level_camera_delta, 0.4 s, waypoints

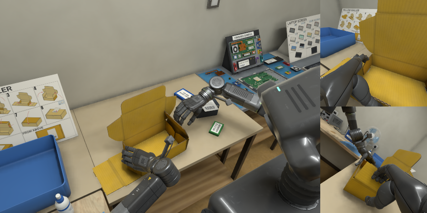R 127 678 690, -39 88 -28, -72 -48 -51, 51, tips 15 13 124, 21 79 125, 4 80 125, -12 81 122, -28 83 109. L -43 736 558, 9 75 66, 96 10 -25, 96, tips 16 36 106, 21 -129 107, 4 -131 108, -12 -131 105, -31 -124 84. Base. Camera 1566, 2 65 76, 100 -2 0

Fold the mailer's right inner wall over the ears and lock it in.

R465522476499500502499t500501500i500500500m500499500r500500500l500499500 L502510499497499495500t500500499i490512506m500500500r500501500l500500500 B500500500
